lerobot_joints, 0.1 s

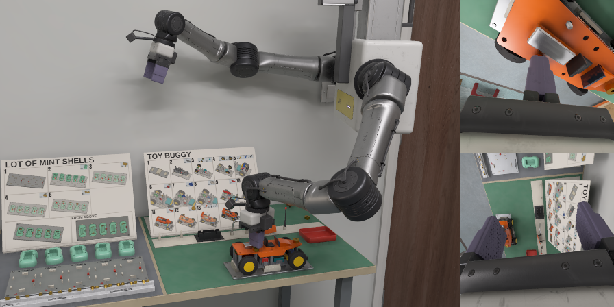R joints 92 -4 -55 43 58 -98 20, 703 20 1334, 29 11 -95, 34 -94 0, 94. L joints 29 49 -63 110 48 -82 4, 386 250 880, 0 0 -100, -78 -63 0, 0. Torso joints 486. Base. Camera 516 1584 1496, -4 -97 -25, -100 3 2
{"right_j1.pos": 92.1, "right_j2.pos": -4.4, "right_j3.pos": -55.0, "right_j4.pos": 42.7, "right_j5.pos": 57.7, "right_j6.pos": -97.6, "right_j7.pos": 20.1, "right_grip.pos": 100, "left_j1.pos": 29.3, "left_j2.pos": 49.0, "left_j3.pos": -62.8, "left_j4.pos": 110.5, "left_j5.pos": 48.1, "left_j6.pos": -81.9, "left_j7.pos": 4.0, "left_grip.pos": 0, "t1.pos": 486.4, "forward.pos": 0.0, "left.pos": 0.0, "turn_left.pos": 0.0}

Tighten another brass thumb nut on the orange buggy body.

{"right_j1.pos": 92.1, "right_j2.pos": -4.4, "right_j3.pos": -55.1, "right_j4.pos": 42.8, "right_j5.pos": 57.7, "right_j6.pos": -97.6, "right_j7.pos": 20.1, "right_grip.pos": 100, "left_j1.pos": 29.2, "left_j2.pos": 49.0, "left_j3.pos": -62.8, "left_j4.pos": 110.5, "left_j5.pos": 48.1, "left_j6.pos": -81.8, "left_j7.pos": 3.9, "left_grip.pos": 27, "t1.pos": 486.4, "forward.pos": 0.0, "left.pos": 0.1, "turn_left.pos": 0.0}
